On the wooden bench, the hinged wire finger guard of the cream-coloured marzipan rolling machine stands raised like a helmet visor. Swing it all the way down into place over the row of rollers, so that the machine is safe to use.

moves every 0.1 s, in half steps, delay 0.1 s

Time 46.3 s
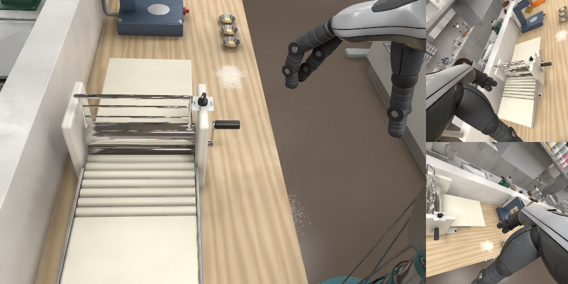C546 R566564421500600500425500567096t515488623i521606624m504606625e645547429 L538562324500600500575500433096t515512623i521394624m504394625e578563259

hold
L499500498
L489504493504496499500
L473512486508490497500
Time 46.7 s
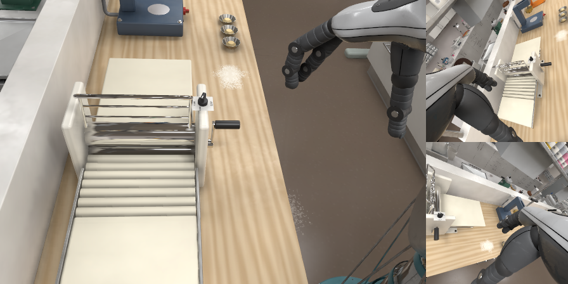C546 R566564421500600500425500567096t515488623i521606624m504606625e645547429 L538562324500600500575500434096t515512623i521394624m504394625e577564259

L455524479512482496500
L438538473515476493500e481548492
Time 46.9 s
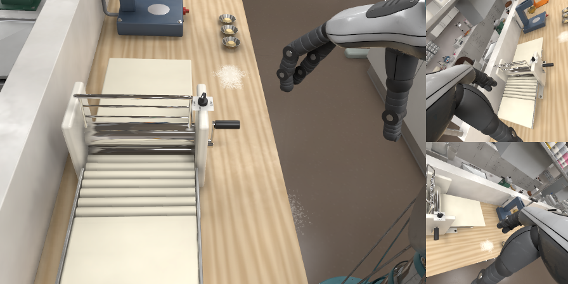C546 R566564421500600500426500567096t515488623i521606624m504606625e645547429 L536563323501600503577501436096t515512623i521394624m504394625e577565259

L426550472520472489500e475562494
L416564475520468487500e466574502
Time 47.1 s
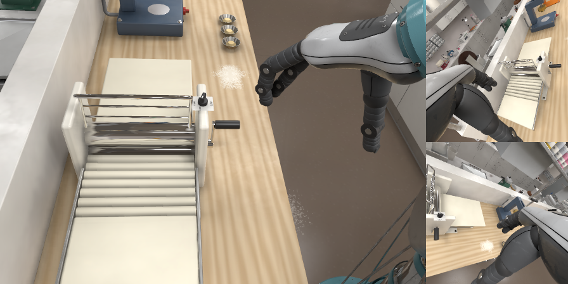C546 R566564421500600500425500567096t515488623i521606624m504606625e645547429 L528568319503599510583503445096t515512623i521394624m504394625e573574258

L408580487519466485500e457582514
L404594505518466484500e452588526
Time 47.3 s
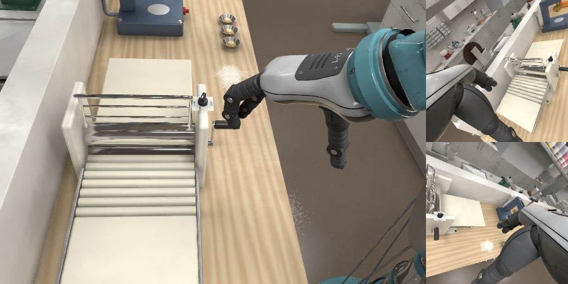C546 R566564421500600500425500567096t515488623i521606624m504606625e645547429 L522573318506598517588502452096t515512623i521394624m504394625e571578258

Re500498500 L404606527515468483500e447590542
L410608554510472484500e442586559
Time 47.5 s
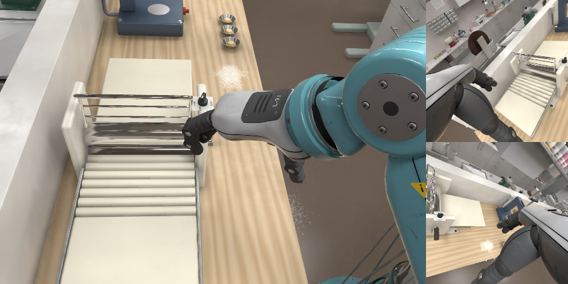C546 R566564421500600500425500567096t515488623i521606624m504606625e645547429 L509586319511596526594498466096t515512623i521394624m504394625e563592263

L418602586506476488500
L430594612501478492500
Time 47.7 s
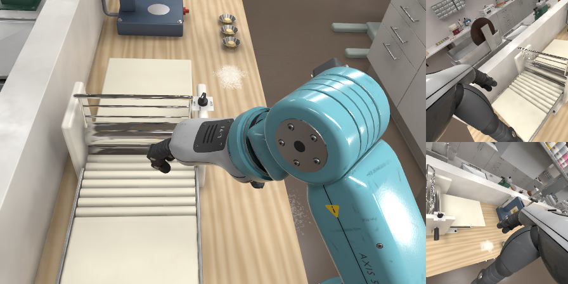C546 R566563420500600500425500567096t515488623i521606624m504606625e645546429 L502594323513594530596495473096t515512623i521394624m504394625e560596266

L444578632498484497500
L459556645495488504500e453532609
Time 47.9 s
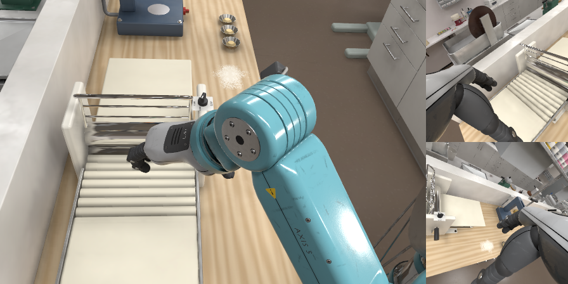C546 R565564421500600500426500567096t515488623i521606624m504606625e646546429 L493606337515594532598491482096t515512623i521394624m504394625e551605282

L474534651492490512500e462514610
L486514649491492517500e469500609
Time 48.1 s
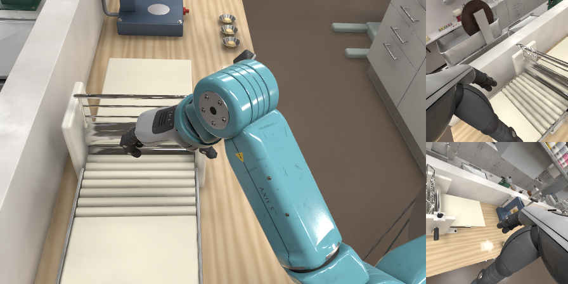C546 R565564421500600500425500567096t515488623i521606624m504606625e645547429 L489611353512595530599492486096t515512623i521394624m504394625e547607294

L498496642491496520500e478492607
L505484629490498523500e486486595
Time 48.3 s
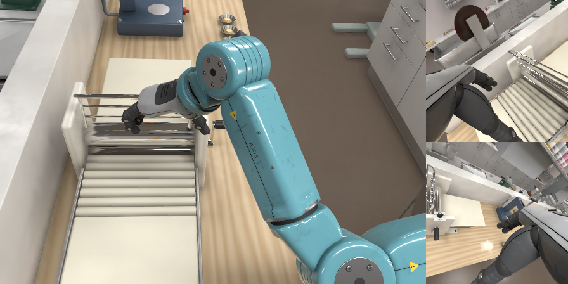C546 R566564421500600500425500567096t515488623i521606624m504606625e645547429 L488613364508596528599496488096t515512623i521394624m504394625e545607300

L512476611493498523500e493484582
L513474590495498522500e498482565
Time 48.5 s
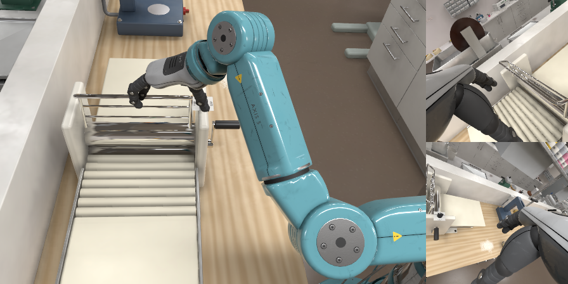C546 R566564421500600500425500567096t515488623i521606624m504606625e645547429 L488611381498597523599505489096t515512623i521394624m504394625e543604314

L512474567498498520500e500484548
L509482544498500514500e501490530
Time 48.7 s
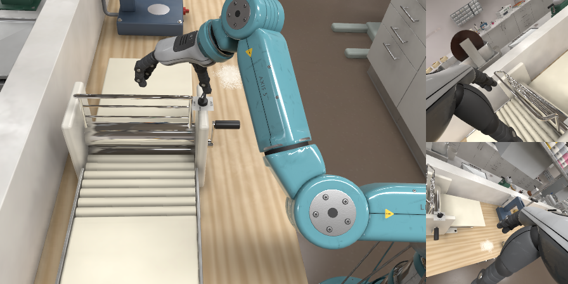C546 R566563421500600500425500567096t515488623i521606624m504606625e645546429 L490608389490597521599512490096t515512623i521394624m504394625e543602320

L505492522
hold
